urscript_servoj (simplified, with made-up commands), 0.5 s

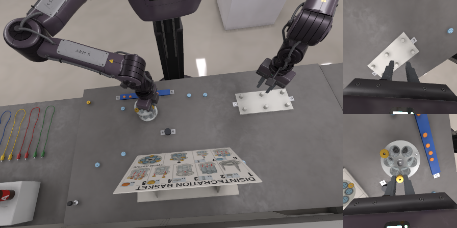R joints 84 40 -105 112 -74 -11 94, 393 -140 102, 0 0 -100, -92 40 0, 18. L joints 112 67 -128 111 -71 2 -99, 420 337 157, 0 0 -100, -77 -64 0, 30. Torso joints 817. Base. Camera 746 -42 790, -40 -2 -92, 14 99 -9
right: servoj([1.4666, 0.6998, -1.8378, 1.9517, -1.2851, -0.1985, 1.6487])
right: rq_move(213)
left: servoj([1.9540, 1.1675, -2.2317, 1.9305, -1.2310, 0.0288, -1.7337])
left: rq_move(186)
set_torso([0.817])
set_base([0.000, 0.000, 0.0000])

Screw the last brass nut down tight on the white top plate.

right: servoj([1.4531, 0.6963, -1.8415, 1.9409, -1.2780, -0.2113, 2.2499])
right: rq_move(255)
left: servoj([1.9543, 1.1653, -2.2312, 1.9293, -1.2319, 0.0303, -1.7329])
set_base([0.000, 0.000, 0.0004])
